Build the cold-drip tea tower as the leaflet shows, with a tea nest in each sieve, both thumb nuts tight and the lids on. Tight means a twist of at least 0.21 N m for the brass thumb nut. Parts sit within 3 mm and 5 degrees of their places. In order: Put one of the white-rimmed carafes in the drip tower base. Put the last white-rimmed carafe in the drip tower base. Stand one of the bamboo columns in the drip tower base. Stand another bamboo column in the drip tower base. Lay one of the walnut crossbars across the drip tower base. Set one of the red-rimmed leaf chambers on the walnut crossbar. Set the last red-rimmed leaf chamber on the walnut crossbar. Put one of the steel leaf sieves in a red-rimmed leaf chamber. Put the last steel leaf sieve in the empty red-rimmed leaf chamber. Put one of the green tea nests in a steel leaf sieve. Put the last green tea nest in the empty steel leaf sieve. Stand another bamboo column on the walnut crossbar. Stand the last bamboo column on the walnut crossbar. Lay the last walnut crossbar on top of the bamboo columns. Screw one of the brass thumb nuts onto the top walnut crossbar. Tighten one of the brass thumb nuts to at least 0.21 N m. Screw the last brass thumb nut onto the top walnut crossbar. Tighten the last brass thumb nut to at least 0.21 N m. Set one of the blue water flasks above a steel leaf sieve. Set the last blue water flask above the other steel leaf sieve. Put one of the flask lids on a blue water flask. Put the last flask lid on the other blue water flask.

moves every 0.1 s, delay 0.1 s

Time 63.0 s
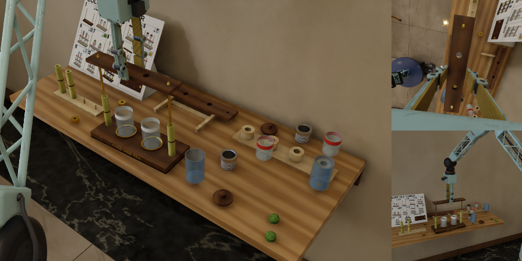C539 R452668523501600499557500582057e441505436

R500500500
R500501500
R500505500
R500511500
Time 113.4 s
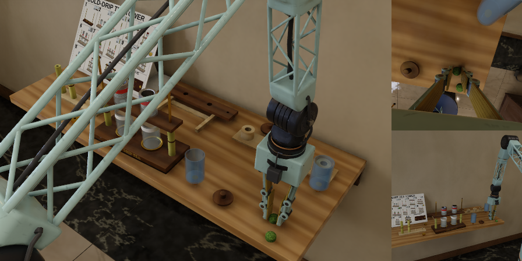C539 R552735442500600500582500443027e528537419

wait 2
R500493500
R500484500
R499470500
R498459502
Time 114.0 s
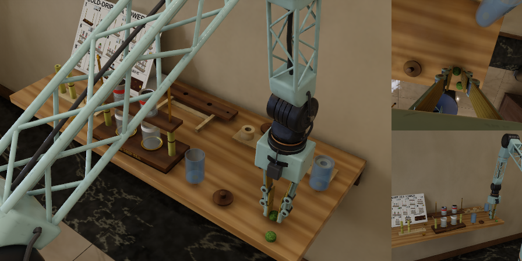C539 R551728442500600501582500443027e525531417

R493451505
R490448508
R486448512
R482450515
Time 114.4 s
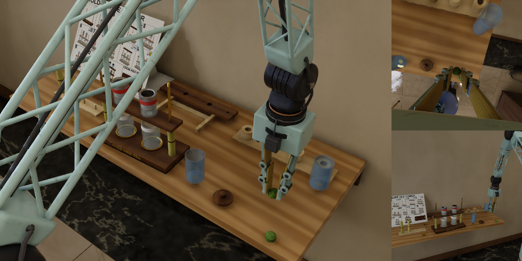C539 R548709444501600501582500443027e516518411

R478453518
R475455521
R471458524
R468462526
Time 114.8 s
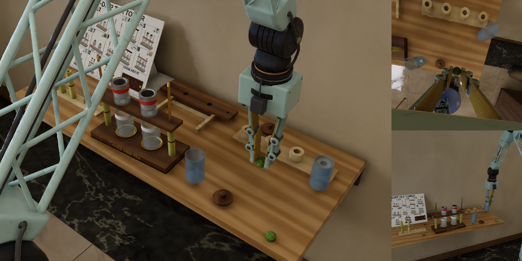C539 R537686454501600500582499443027e496501406

R466466528
R464468529
R463471530
R462472532
